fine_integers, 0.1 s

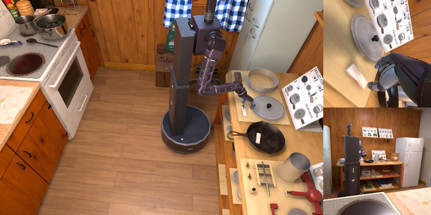R 347 -336 76, -2 -41 -91, 98 -20 7, 40, tips 12 13 105, 18 66 105, 3 66 105, -10 66 102, -23 67 92. Base. Camera -433 -1298 1352, 9 63 -77, 99 -13 0
34656,-33569,7642,21791,17565,-4013,4044,1230,1267,10459,1765,6579,10544,342,6563,10502,-1041,6578,10239,-2333,6732,9165,0,0,0

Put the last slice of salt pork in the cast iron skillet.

34596,-32843,7542,21695,17683,-3964,4077,1244,1185,10463,1761,6615,10544,341,6570,10498,-1037,6528,10236,-2327,6700,9158,-15,-17,0
